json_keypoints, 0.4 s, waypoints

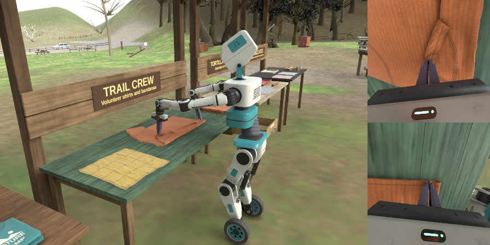R 535 -268 829, -33 0 -95, -95 1 33, 4. L 647 247 839, 11 0 -99, -99 2 -11, 4. Base. Camera -664 2060 1654, 48 -82 -31, -86 -50 -2
{"right": {"points": [573.8, -268.6, 942.4, 546.0, -268.4, 825.0, 523.2, -268.1, 832.9]}, "left": {"points": [634.5, 246.8, 957.9, 635.1, 247.3, 837.3, 659.2, 246.9, 839.9]}, "base": [0.0, 0.0, 0.000]}

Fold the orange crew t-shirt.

{"right": {"points": [573.5, -268.8, 943.4, 551.8, -268.0, 825.0, 532.5, -267.8, 830.2]}, "left": {"points": [638.3, 248.4, 950.1, 638.5, 248.2, 829.4, 664.0, 247.8, 832.2]}, "base": [-0.1, 0.0, 0.000]}
